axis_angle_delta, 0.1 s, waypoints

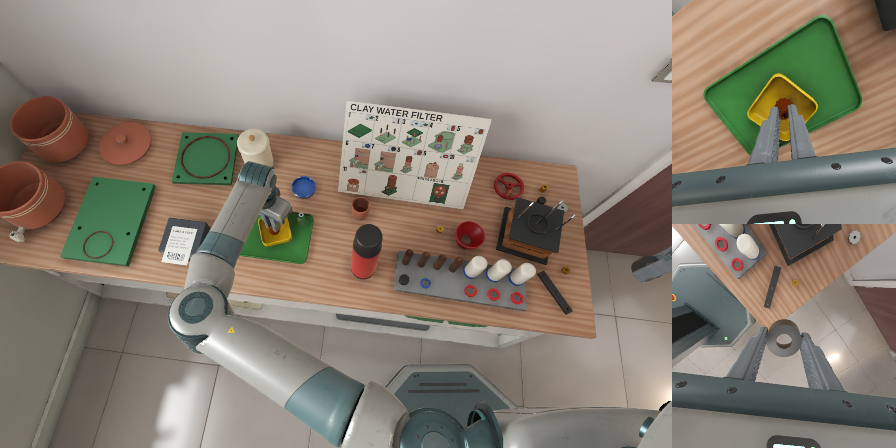R 403 -292 978, 0 0 -100, 57 -82 0, 49. L 610 549 745, 0 0 -100, 50 87 0, 13. Base. Camera 140 375 1827, 40 0 -92, -1 -100 0

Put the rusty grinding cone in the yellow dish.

right position: 0.0 -0.1 0.1; rotation: 0.99 -0.16 0.04 0.4; gripper: 3.9
left position: 0.0 0.0 -0.4; rotation: -0.22 -0.30 0.93 0.6; gripper: 0.0
base: 0.0 0.0 0.0
